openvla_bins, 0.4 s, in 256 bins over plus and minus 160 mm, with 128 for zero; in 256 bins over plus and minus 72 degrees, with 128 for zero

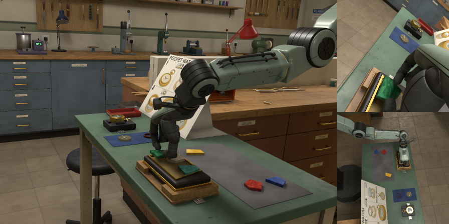R -15 115 920, -6 97 25, -44 -25 86, 19, tips 23 30 129, 23 81 131, 8 54 76, -13 51 67. Base. Camera 404, 6 -97 -26

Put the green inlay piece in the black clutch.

128 136 131 128 128 128 8 128 128 128 128 128 128 128 128 128 128 129 128 128 128 128
